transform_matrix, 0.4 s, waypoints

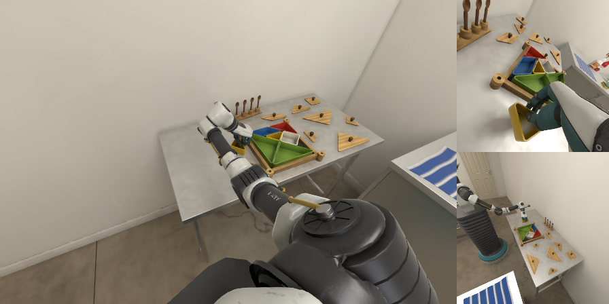R 493 -506 935, 0 0 -100, -37 -93 0, 0, tips 15 39 124, 24 52 125, 6 53 125, -10 40 59, -21 39 54. Base. Head -40 46. Camera 56 -57 1530, 53 -44 -72, -64 -77 0
matrix: 0.930 -0.369 -0.002 0.493 -0.369 -0.930 -0.004 -0.506 0.000 0.004 -1.000 0.935; gripper: 0.000; thumb: 0.015 0.039 0.124; index: 0.024 0.052 0.125; middle: 0.006 0.053 0.125; ring: -0.010 0.040 0.059; little: -0.021 0.039 0.054
base: 0.000 0.000 0.000
head: -0.698 0.803

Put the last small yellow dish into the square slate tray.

matrix: 0.926 -0.376 -0.003 0.493 -0.376 -0.926 -0.004 -0.506 -0.001 0.004 -1.000 0.974; thumb: 0.017 0.056 0.117; index: 0.022 0.044 0.122; middle: 0.006 0.045 0.121; ring: -0.010 0.041 0.057; little: -0.021 0.040 0.051
